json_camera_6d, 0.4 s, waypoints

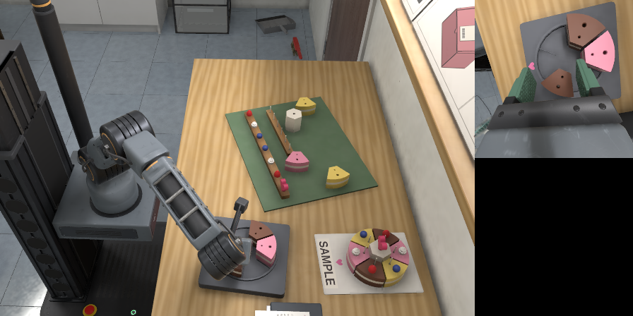R -12 202 1074, 9 8 99, 99 11 -10, 67. Base. Camera 1002, 0 -70 -72
{"arm": {"position": [-0.012, 0.202, 1.074], "rotation": [0.117, -0.991, 0.067, 0.989, 0.110, -0.100], "gripper": 0.067}, "base": [0.000, 0.000, 0.000]}

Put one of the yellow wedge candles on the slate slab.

{"arm": {"position": [0.092, 0.119, 1.127], "rotation": [0.405, -0.898, 0.174, 0.873, 0.324, -0.365], "gripper": 0.067}, "base": [0.000, 0.000, 0.000]}
